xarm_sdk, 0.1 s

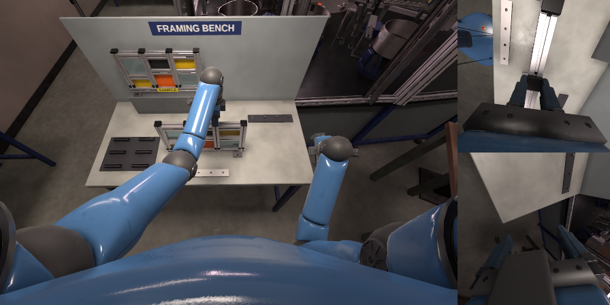R 477 -354 263, 48 -20 -86, 88 6 48, 94. L 638 55 260, 0 1 -100, 100 1 1, 29. Base. Camera 97 0 909, 50 0 -86, -1 -100 0
right.set_servo_cartesian([476.6, -354.1, 263.3, 150.9, 11.7, 87.6])
right.set_gripper_position(848)
left.set_servo_cartesian([637.5, 54.9, 260.2, 179.7, -0.8, 90.9])
left.set_gripper_position(260)
base.move(0.0, 0.0, 0.0)

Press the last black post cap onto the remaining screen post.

right.set_servo_cartesian([476.8, -354.4, 263.1, 150.9, 11.7, 87.6])
left.set_servo_cartesian([638.1, 55.4, 253.9, 179.7, -0.9, 90.9])
left.set_gripper_position(170)
base.move(-0.2, 0.0, 0.0)
